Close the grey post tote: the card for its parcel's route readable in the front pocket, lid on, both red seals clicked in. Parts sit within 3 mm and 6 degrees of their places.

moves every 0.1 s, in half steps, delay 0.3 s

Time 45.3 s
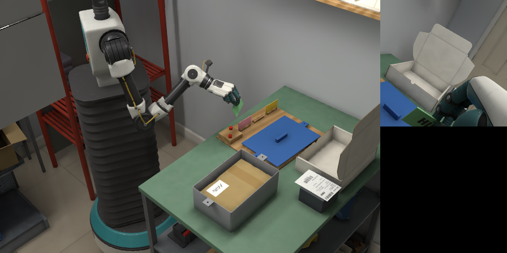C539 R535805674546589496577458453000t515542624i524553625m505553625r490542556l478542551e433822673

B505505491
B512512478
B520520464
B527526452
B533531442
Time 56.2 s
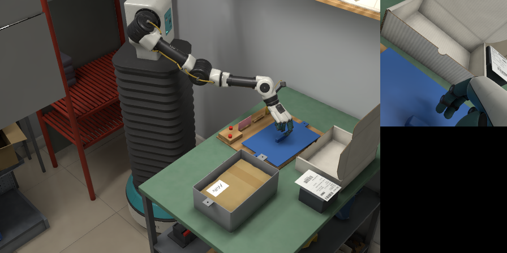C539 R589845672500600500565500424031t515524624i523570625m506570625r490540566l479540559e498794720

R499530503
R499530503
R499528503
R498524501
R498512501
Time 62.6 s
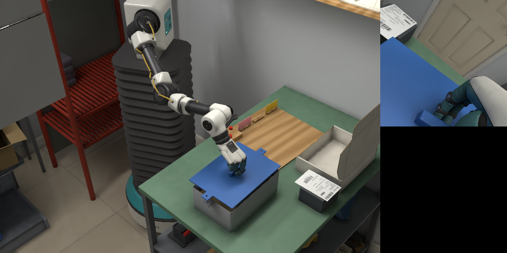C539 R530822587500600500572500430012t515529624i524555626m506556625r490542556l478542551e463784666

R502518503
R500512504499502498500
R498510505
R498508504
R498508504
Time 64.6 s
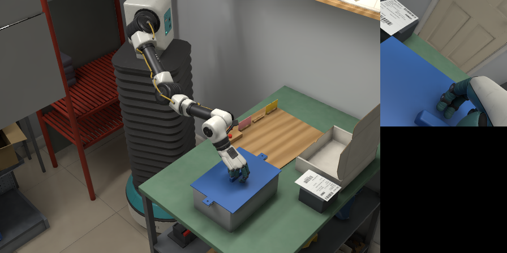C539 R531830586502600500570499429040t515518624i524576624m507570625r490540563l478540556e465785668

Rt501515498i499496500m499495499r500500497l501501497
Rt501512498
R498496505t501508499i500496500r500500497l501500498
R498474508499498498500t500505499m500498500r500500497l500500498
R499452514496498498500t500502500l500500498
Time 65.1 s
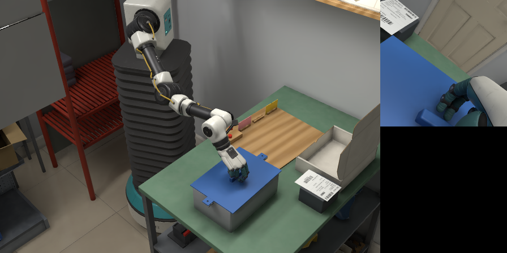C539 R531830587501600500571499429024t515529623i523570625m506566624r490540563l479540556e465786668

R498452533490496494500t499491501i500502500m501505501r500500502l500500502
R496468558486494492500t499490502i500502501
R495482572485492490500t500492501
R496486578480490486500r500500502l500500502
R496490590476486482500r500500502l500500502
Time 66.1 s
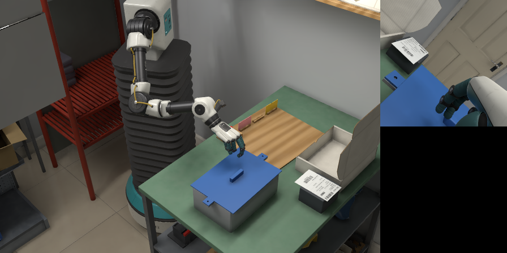C539 R531820613520595476577469444031t515524624i524570626m507570625r490540565l479540559e434800672

R499508616495476498500
R500510610504476507500
R502512605511476515500
R504516592516478523500
R506518584520482528500
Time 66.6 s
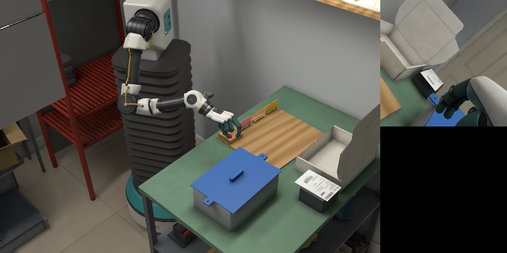C539 R530822645534589469584456467031t515524624i524570626m507570625r490540566l479540559e419811688

R507522577521484529500
R506528575522484531500
R504540569521484529500
R505554562518486529500
R503558542513490523500
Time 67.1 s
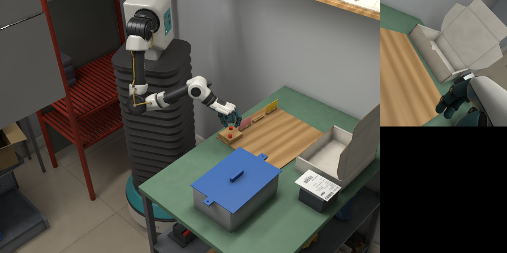C539 R530828667516598489596482477031t515524624i524570626m507570625r490540566l479540559e431819700

R503552521507494512500
R501534506503498505500
hold
hold
R501496502
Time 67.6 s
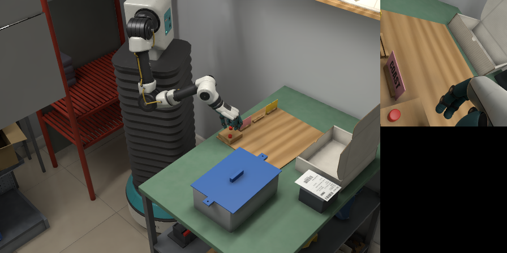C539 R531842677500600500599500484031t515524624i524570626m507570625r490540566l479540559e439822709

hold
hold
hold
R503498501
hold
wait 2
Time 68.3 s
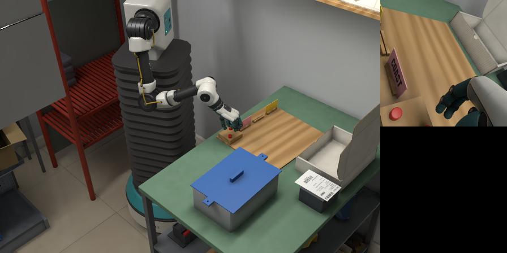C539 R531842677500600500599500484031t515524624i524570626m507570625r490540566l479540559e439822709

R499512503
R499524503
R498532501
R498530501
R499528503
R499524503
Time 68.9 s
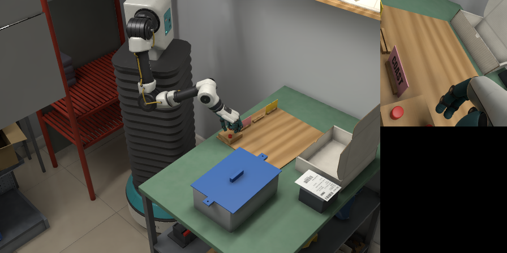C539 R531846677500600500599500484031t515524624i524570626m507570625r490540566l479540559e438822710

R501514502499500498500
hold
hold
hold
Rt500504500i500494499m500496500
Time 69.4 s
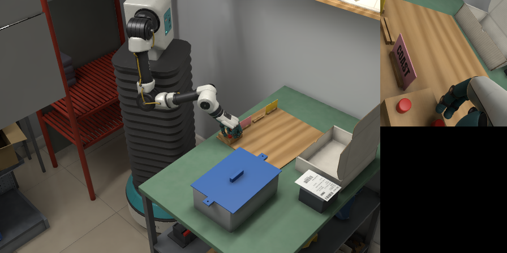C539 R531853676500600500599500484031t515524624i524570626m507570625r490540566l479540559e437823712

hold
Rt500504500i500494500m500496500
Rt500503500i500496500m500496500
Rt500503500i500496500m500496500
Rt500503500i500495500m500495500
Rt499504500i500496500m500495500
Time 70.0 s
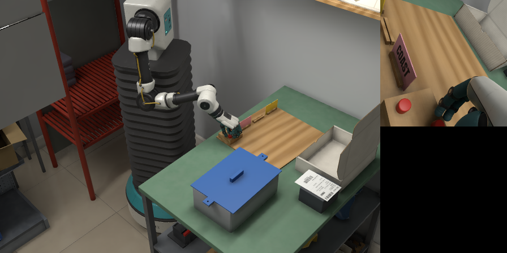C539 R531853676500600500599500484021t515528624i524563625m507565625r490540566l479540559e437823712

Ri500495500m500495500
Rt500504500i500495500m500495500
Rt500499500i500500499m500498500
Rt501505499i499499499
Rt501510497i499497498m499498498r500500497l500500498
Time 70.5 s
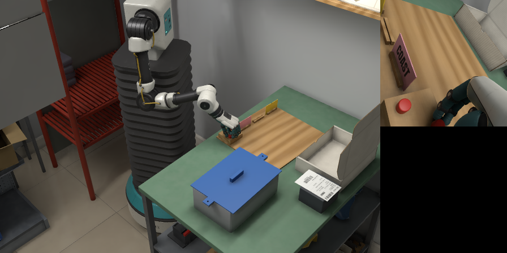C539 R531852676500600500599500484013t515531625i524558626m507558625r490540566l479540559e437823712

Rt501513496i499495498m499496497
Rr500500497l501500497
R501484502i499494498m500495498r500500497
R501458502r500500497l501501498
R505436493497504495500r500500497l500500498
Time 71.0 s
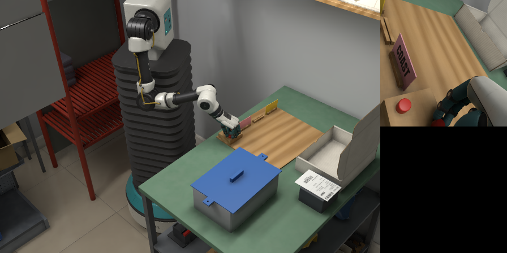C539 R531853676500600500599500484010t515533624i524558625m506558625r490540563l479540557e437823712

R511426475491510484500r500500497l500500498
R517432461486516476500
R522446453484518472500r500501497l500501498
R523458450486518471500
R524464450486520471500
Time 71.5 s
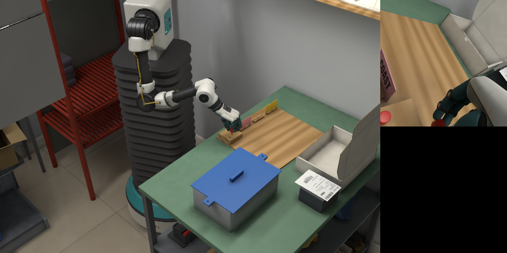C539 R533838671510599494597488477010t515533624i524558625m506558625r490540559l479540554e436821707

R528468443487524473500r500501499l500501498
R532466434492526477500
R537466427499528487500
R541468422507530501500t500510497r499501499
R542470424515530510500
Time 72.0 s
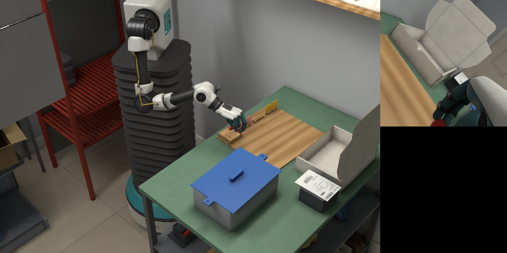C539 R541828655531593479585463462010t515533624i524558625m506558625r490542557l478542551e436820703

R541470426519528517500
R537474431521524520500
R537476431521522520500
R537478431521522520500
R535480432518518520500
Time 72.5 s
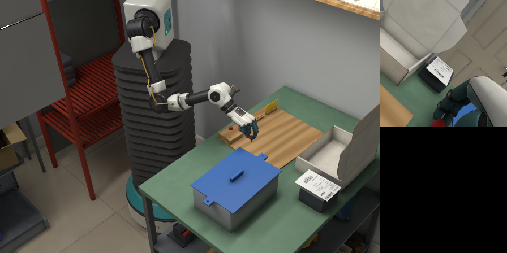C539 R550822636520597484575475439010t515533624i524558625m506558625r490542556l478542551e454814694

R530488439514514517500
R520506461509510511500
R510516481
hold
R497500502498500501500
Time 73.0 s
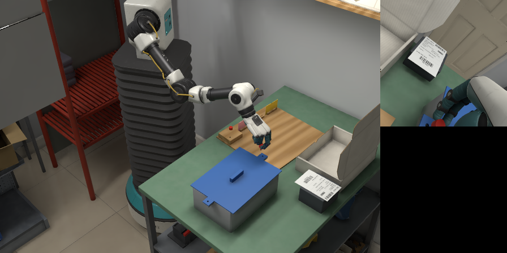C539 R559820618501600501566500425010t515533624i524558625m506558625r490542556l478542551e482792685

hold
hold
hold
hold
hold
hold
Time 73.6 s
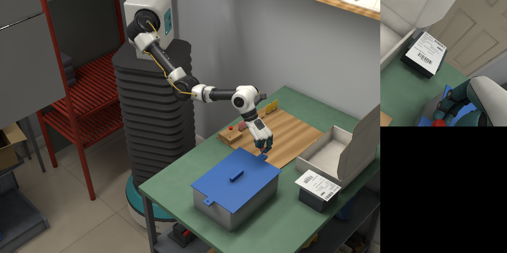C539 R559822617500600500565501424010t515533624i524558625m506558625r490542556l478542551e483791685

R500502504496500498500t500512497i499493498m500493497r500501500
R503508505494500497500t501517494i498490497m499491496
R503512505t501518494
R499514503497500499500t502519494m499491496
R499516503499500498500m500491496
R498514504
R498514504
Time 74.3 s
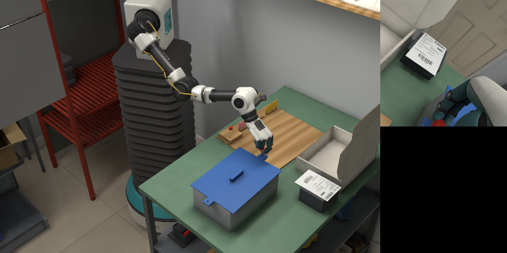C539 R560824617501600498565498424009t514533624i524557625m506557625r490543556l478542551e482792686

R498516504
R499514503
R498510501
R498514501
R498518501
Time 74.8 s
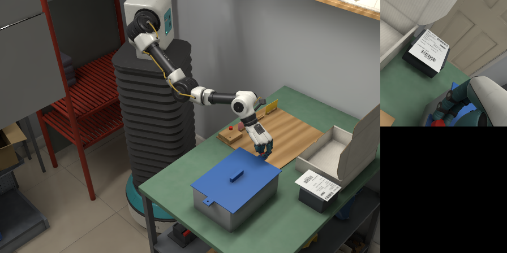C539 R560829617502600497565497424009t514533624i524557625m506558625r490543556l478542551e481794687

R498518501
hold
hold
R498508501
R498502501
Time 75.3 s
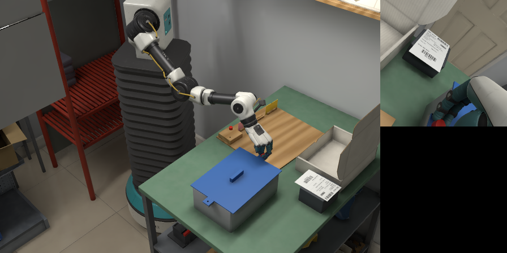C539 R560830617503600497565496424009t514533624i524556625m506557624r490543556l478542551e481794687

R499494503
R499488503
hold
hold
Rt501515495i499493497m500494497
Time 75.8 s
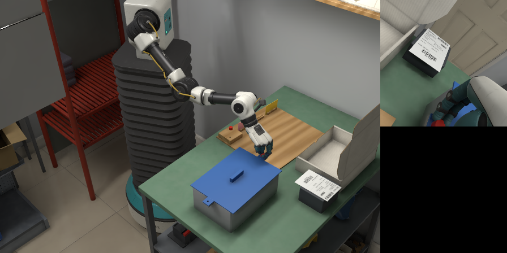C539 R560829617501600498565497424009t514533624i524556625m506557625r490543556l478542551e481794687

Rt500505499i499498499m500498499
Rt500499500i500501500m500501500
Rt500497500i500503500m500503500
Rt500495500i500505500m500505500
R497494502t501490500i500512500m500512500r500498503l500499504
Rt501493500m500510500r500497504l500499503
Rt501497500m500506500r500498506l501498506
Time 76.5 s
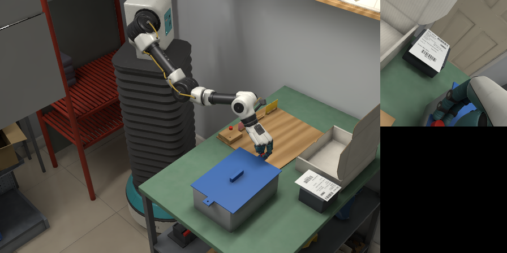C539 R560828617502600497565497424015t514530625i524559625m506560625r490543556l478542551e481794687

Rl500499503
Rt500501500l500500503
R498492505r500500502l500500502
R498472505499502498500r500500502
R498452508495506496500r500500502
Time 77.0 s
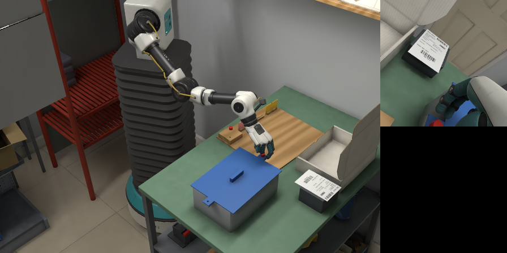C539 R560828617502600497565497424032t515523625i524570625m506570625r490540562l478540556e481794687

R496448521492514491500r500500502l501500501
R493458536489522485500
R491468542488526479500
R493478541489526476500l500499501
R492484539489524476500
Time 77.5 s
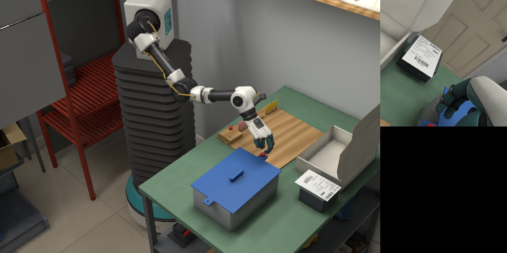C539 R560820620507600493559491420032t515524625i524570625m506570625r490540565l478540559e479798690

R492486539489522476500
R492490539491522475500
R493492541491520473500
R493494541491518473500
R493496536492514474500
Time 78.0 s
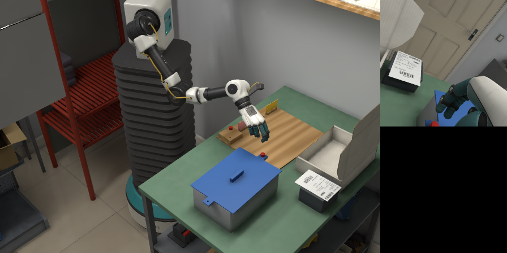C539 R559815628523595481538473412032t515524625i524570625m506570625r490540566l478539560e474807698

R495504532496512481500
R496510530500510488500
R496506518502506495500
hold
hold
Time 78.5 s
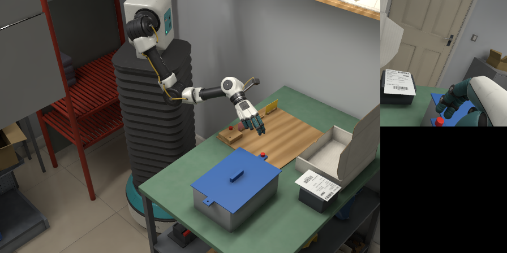C539 R558815638540586470515461409032t515524625i524570625m506570625r490540566l478539560e468815711

hold
R499496503
B499499501
B497495505
B494490511
B491484518
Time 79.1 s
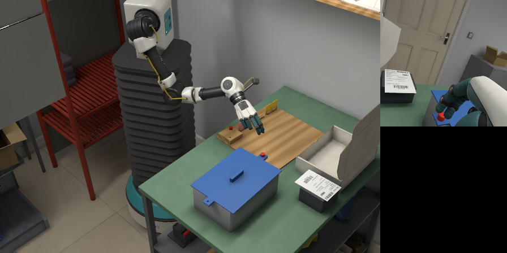C539 R557816639541586470513461409032t515524625i524570625m506570625r490540566l478539560e468815711

B488479523
B486474528
B484470533
B482466537
B480463540
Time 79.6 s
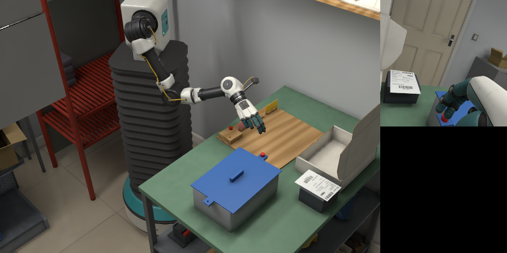C539 R559816640543586472518461410032t515524625i524570625m506570625r490540566l478539560e465815705

B479462542
B478460544
B478459545
B478459545
B478460544
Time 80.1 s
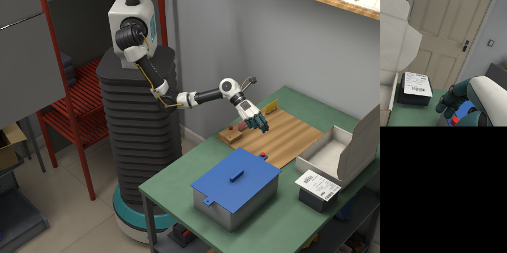C539 R562816642546586478530461413032t515524625i524570625m506570625r490540566l478539560e460815696

B479462542
B480464539
B482468535
B484471531
B487476527
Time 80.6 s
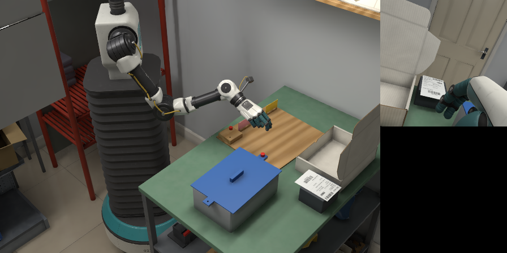C539 R565816646549586486545461419032t515524625i524570625m506570625r490540566l478539560e456815680

B490481522
B492486516
B495491509
B497497505
B489502509
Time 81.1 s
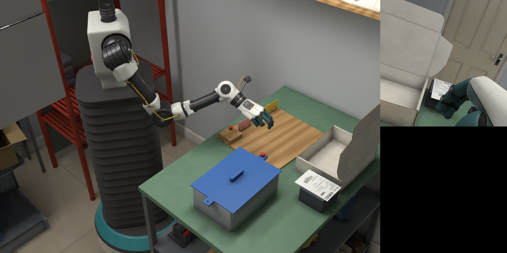C539 R566816648550586491553461424032t515524625i524570625m506570625r490540566l478539560e455815673

B474505520
B460507532
B451509540
B450509541
B457507535
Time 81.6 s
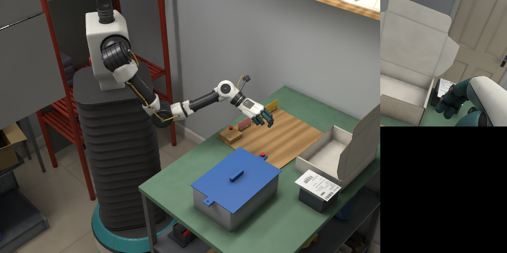C539 R564817656550586494557462427032t515524625i524570625m506570625r490540566l478539560e446815674

B471505524
B487502512
hold
hold
hold
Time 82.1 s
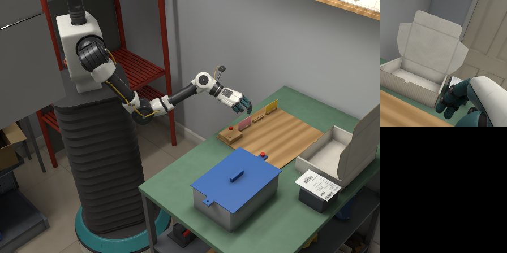C539 R545815674552586500565461435032t515524625i524570625m506570625r490540566l478539560e433815678

hold
hold
hold
hold
hold
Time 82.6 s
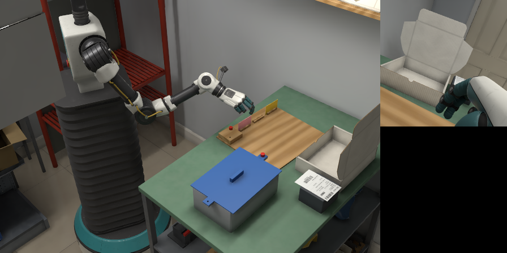C539 R548816674551586500565461435032t515524625i524570625m506570625r490540566l478539560e433815678

hold
hold
R484496516504506502500
R471500530507510508500
R468508537509514516500
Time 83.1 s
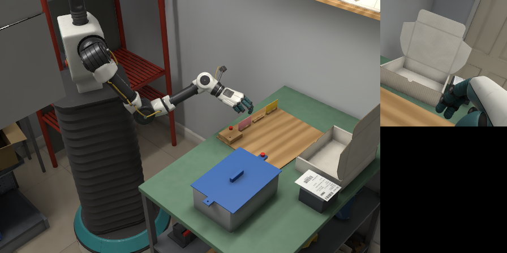C539 R547816674551586500565461435032t515524625i524570625m506570625r490540566l478539560e433815678

R471518535511518524500
R476526530511520528500
R479528528509522527500
R479530528507522528500
R478530526505522529500
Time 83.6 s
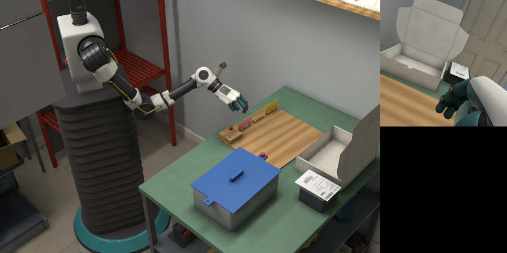C539 R541819681542591501562473426032t515524625i524570625m506570625r490540566l478539560e433814686

R480532525504524528500
R482538524501524527500
R482546521500522525500
R485550518499520523500
R490548510499516514500
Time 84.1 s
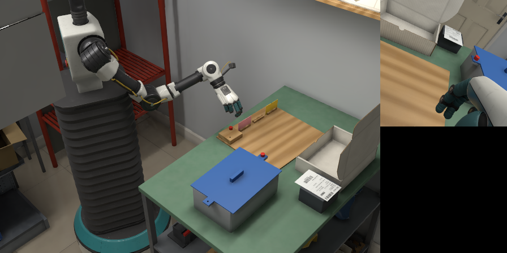C539 R535829688515599501547494412032t515524625i524570625m506570625r490540566l478539560e441806696

R494540506499508507500
R497522502499502503500
hold
R498496501
hold
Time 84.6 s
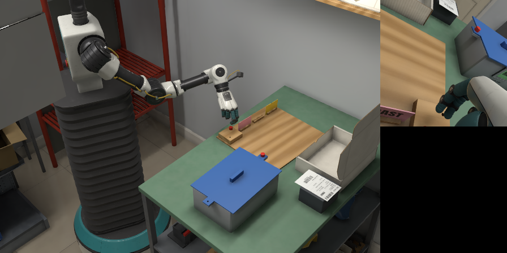C539 R532841691501600500536500407032t515524625i524570625m506570625r490540566l478539560e444803698

R498500501
R498510501
R497522502
R496530500
R496530500
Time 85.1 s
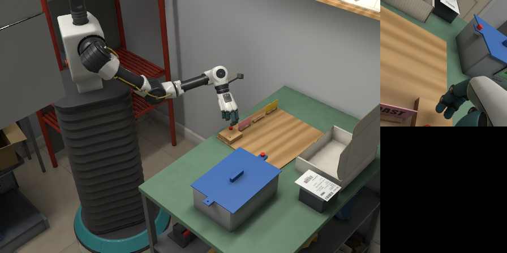C539 R532844691500600500535500406032t515524625i524570625m506570625r490540566l478539560e444803698

R497526499502500499500
R497522499
R498512501
R498502501
R498496501500500500500
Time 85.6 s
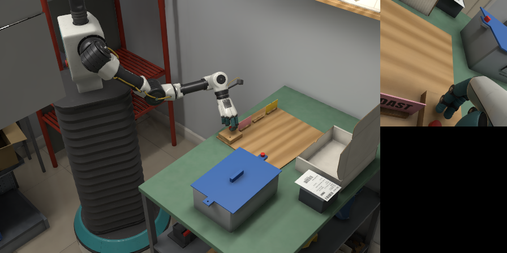C539 R532852691500600500535500406032t515524625i524570625m506570625r490540566l478539560e444803698

hold
Rt500506500i500495500m500495500
hold
Ri500495500m500495500
Rt500505500i500495500m500495500
Rt500504500i500495500m500495500
Rt500505500i500495500m500495500
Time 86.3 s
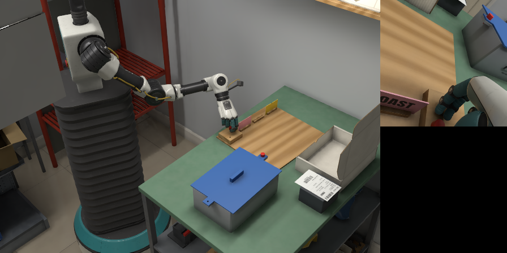C539 R532853691500600501535501406023t515528625i524566625m506565625r490540566l478539560e444803698

Rt500500499i500495500m500495500
Ri500495500m500495500
Rt500499500m500500499
Rt500507499i499499499m500499499
Rt501513498i499499499m500498499r500500498l501501498
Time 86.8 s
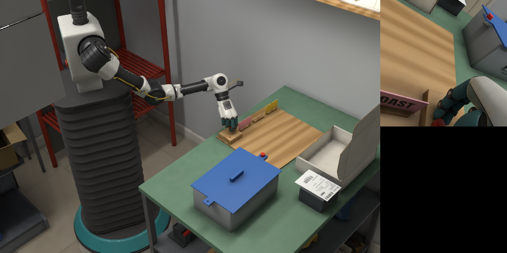C539 R532853691500600501535500406013t515531625i524559626m506559626r490540566l478539560e444803698

Rt501512497m500497499r500500497
R497492502t501509498i499496499m499496499l501501497
R498470501m499495498r500500497
R496444498501502497500r500500497l500500498
R491422480501504486500l500500498
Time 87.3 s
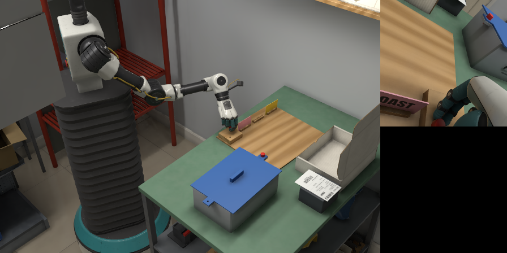C539 R532853691500600501535501406011t515533624i524559626m507559625r490540564l479539558e444803698

R484418459502506476500r500500497l500500498
R477430439501508469500t501509497l500501498
R476446429501510465500t501511497i499495498m500495498r500501497l500501498
R476460424498512464500t501512496i499494498m500494497l500501498
R474464421498512464500t501509497i499495498m500495497r500501498l500501498
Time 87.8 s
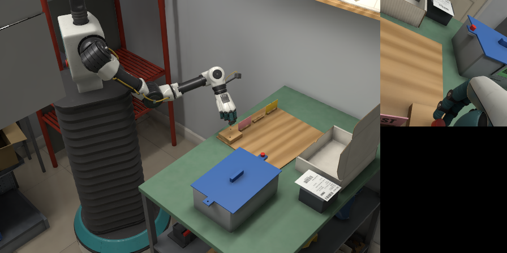C539 R531838687510600502533498406011t515533625i524559626m506558625r490540560l479540555e440807695

R472468415495514466500t501508498i500496499m500496498r500501498
R472470406493516472500
R473472400496518484500r500502499
R474474397497518495500
R474476397496520500500
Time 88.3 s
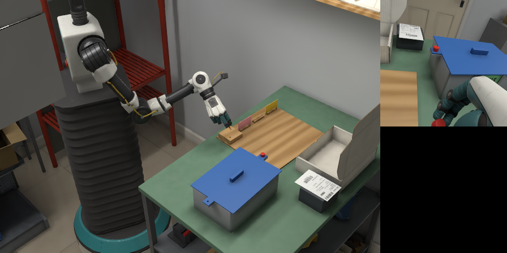C539 R526827665541591498520488403010t515533624i524558625m506558625r490541557l478541552e427817680

R474480397496520500500
R474482397496520500500
R474482397497520502500
R474484397498520501500t501509497m500495498
R475484395497520499500t501510497i499495498
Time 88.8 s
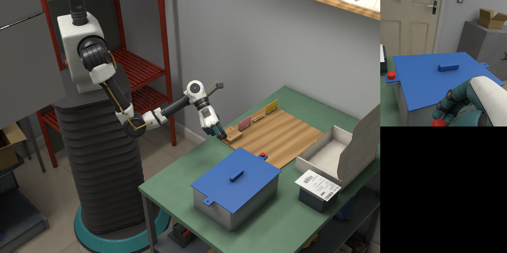C539 R519821634546588486501483401010t515533625i524558626m506558625r490543556l478542551e424815649

R475486395497520502500l500500499
R476488396498518504500t501511497i498495498m500494498
R476490396504518511500
R479488397511518519500t501510497
R481488401515516526500t501511497
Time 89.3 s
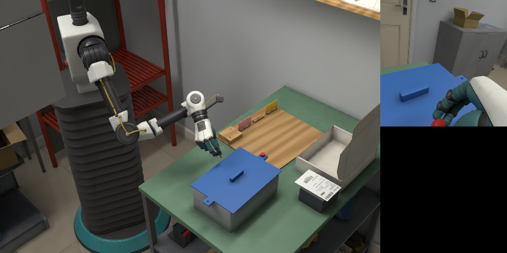C539 R512818605541588476483481403010t515533624i524558625m506558625r490543556l478542551e420800621

R482490407518512529500m499494497
R482492411523512528500
R482494411523512528500
R481496410522510527500
R482502416519508521500
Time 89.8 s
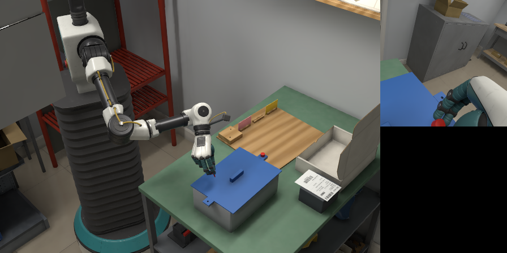C539 R506817578520596483473489404010t515533624i523558625m506558625r490543556l478542551e422774603

R486514439513506515500
R488524467507502508500
R494518490502500503500
hold
hold
